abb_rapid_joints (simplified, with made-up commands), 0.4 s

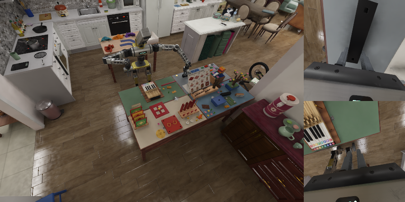R joints 106 69 -90 123 102 -99 55, 350 -270 282, 0 0 -100, 0 -100 0, 15. L joints 88 78 -123 61 109 -59 69, 356 619 44, 0 0 -100, 100 1 0, 36. Torso joints 455. Base. Camera 1618 -468 1407, -55 23 -80, 36 93 3
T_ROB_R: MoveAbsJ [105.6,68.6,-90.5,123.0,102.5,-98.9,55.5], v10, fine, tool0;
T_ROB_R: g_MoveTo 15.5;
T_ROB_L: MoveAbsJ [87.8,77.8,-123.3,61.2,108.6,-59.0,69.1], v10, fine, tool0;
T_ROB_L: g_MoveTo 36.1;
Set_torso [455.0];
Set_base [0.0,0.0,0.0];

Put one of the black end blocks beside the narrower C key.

T_ROB_R: MoveAbsJ [105.6,68.7,-90.5,123.1,102.5,-98.9,55.4], v10, fine, tool0;
T_ROB_L: MoveAbsJ [90.3,79.5,-122.3,63.2,105.9,-61.5,70.3], v30, fine, tool0;
T_ROB_L: g_MoveTo 0.2;
